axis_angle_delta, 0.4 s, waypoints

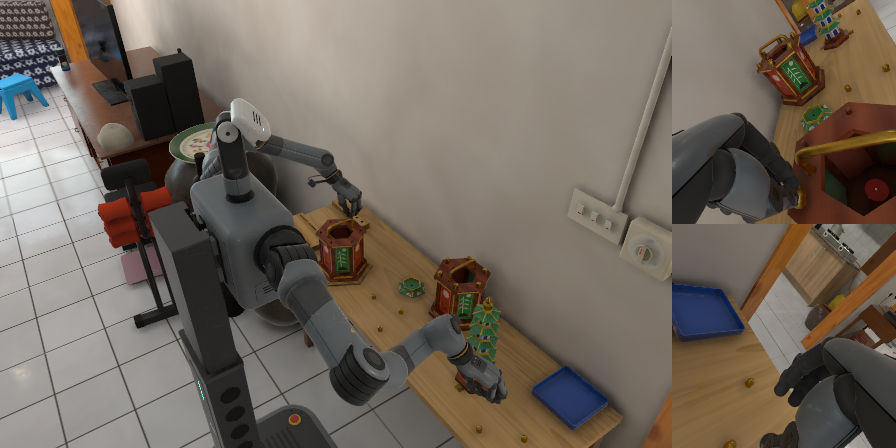R 424 -508 165, 3 -3 -100, 51 -86 5, 38, tips 17 20 123, 26 74 125, 6 74 124, -13 40 67. L 546 300 203, 3 -4 -100, -49 87 -5, 0, tips 16 -41 124, 24 -53 125, 6 -51 124, -13 -41 61. Base. Camera -306 -1063 1345, 40 70 -59, 85 -53 -4

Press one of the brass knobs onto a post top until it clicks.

right position: 0.2 0.2 0.0; rotation: -0.60 0.80 0.02 0.2; gripper: 3.8; thumb: 0.0 0.0 0.0; index: 0.0 0.0 0.0; middle: 0.0 -0.1 0.0; ring: 0.0 0.0 -0.1
left position: -0.2 0.5 -2.1; rotation: 0.40 0.91 -0.10 0.8; thumb: 0.1 -0.6 -0.2; index: 0.0 0.4 -0.1; middle: 0.0 0.3 -0.1; ring: 0.0 0.0 0.1
base: 0.0 0.0 0.0
